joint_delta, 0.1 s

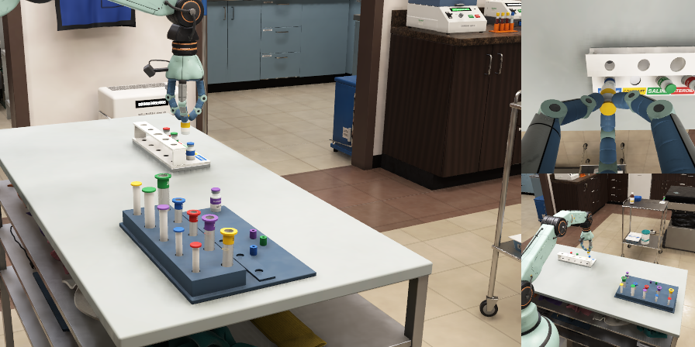R joints -2 55 48 0 71 -57, 668 20 133, 0 0 -100, 52 86 0, 12, tips 0 -14 146, 13 7 146, -12 7 146. Torso joints 302. Base. Camera 0 -1566 540, 46 83 -31, 88 -48 2

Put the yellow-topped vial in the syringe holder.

R466539458498499532488t500511494i485492491m515491490 B500500500
